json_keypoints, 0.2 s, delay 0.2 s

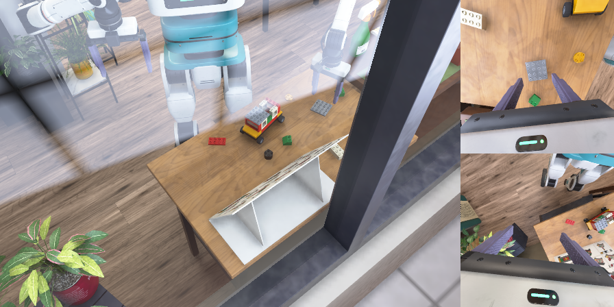R 376 -227 372, 0 0 -100, 0 100 0, 128. L 273 443 62, 0 0 -100, -65 -76 0, 78. Base. Camera 1349 43 1215, -59 1 -81, 9 99 -5
{"right": {"points": [376.4, -226.7, 492.1, 376.4, -300.6, 372.0, 376.4, -152.6, 372.1]}, "left": {"points": [272.7, 442.8, 182.2, 241.0, 405.8, 62.1, 304.3, 480.2, 62.2]}, "base": [0.0, 0.0, 0.000]}

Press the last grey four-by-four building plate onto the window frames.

{"right": {"points": [376.4, -226.6, 492.0, 376.5, -300.6, 372.0, 376.5, -152.6, 372.0]}, "left": {"points": [272.5, 442.1, 134.6, 241.1, 404.8, 14.6, 303.7, 479.8, 14.7]}, "base": [0.0, -0.1, 0.000]}
